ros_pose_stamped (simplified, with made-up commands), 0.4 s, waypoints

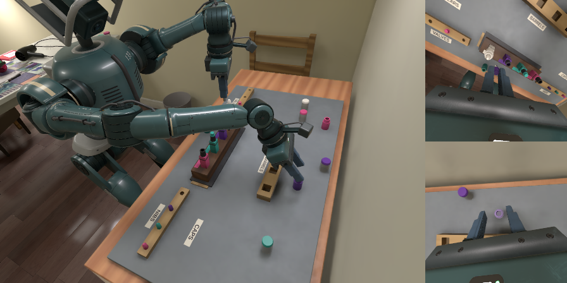R 721 -48 82, 53 9 -84, 17 -99 0, 42. L 456 77 204, -1 1 -100, 29 -96 -1, 10. Base. Camera 752 -512 604, -39 63 -67, 89 43 -11
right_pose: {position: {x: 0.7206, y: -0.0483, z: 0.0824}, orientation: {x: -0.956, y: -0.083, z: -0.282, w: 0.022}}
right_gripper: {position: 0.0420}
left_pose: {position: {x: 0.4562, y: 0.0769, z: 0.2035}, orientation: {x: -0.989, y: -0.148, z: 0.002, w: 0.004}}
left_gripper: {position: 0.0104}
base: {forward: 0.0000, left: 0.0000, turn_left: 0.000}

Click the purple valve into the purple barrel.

right_pose: {position: {x: 0.7245, y: -0.0493, z: 0.0794}, orientation: {x: -0.954, y: -0.084, z: -0.286, w: 0.022}}
left_pose: {position: {x: 0.4600, y: 0.0361, z: 0.1595}, orientation: {x: -0.999, y: -0.054, z: 0.003, w: 0.005}}
left_gripper: {position: 0.0003}
base: {forward: -0.0001, left: 0.0001, turn_left: 0.000}
